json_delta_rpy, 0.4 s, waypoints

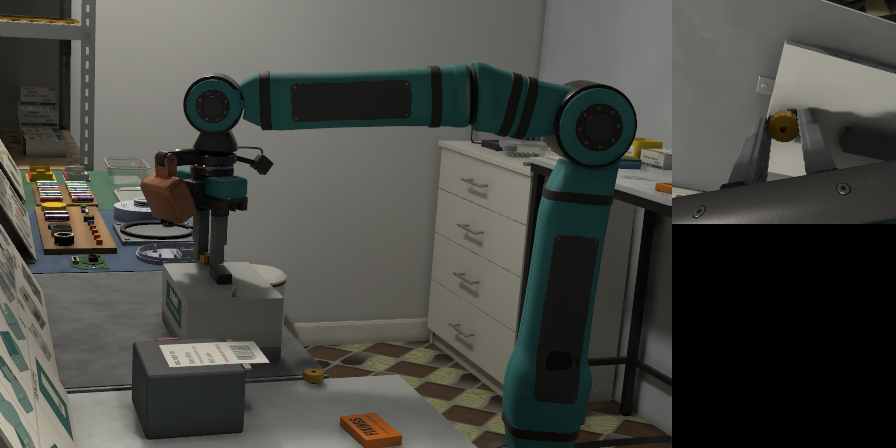R 557 -78 105, 0 0 -100, -56 83 0, 26. Base. Camera 708 1407 465, -22 -95 -20, -98 21 6

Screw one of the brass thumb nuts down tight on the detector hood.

{"arm": {"position": {"x": 0.2, "y": 0.0, "z": 0.3}, "rotation": {"roll": -0.3, "pitch": -0.3, "yaw": -60.9}, "grip": 0.18}, "base": {"forward": 0.4, "left": 0.6, "turn_left": 0.0}}
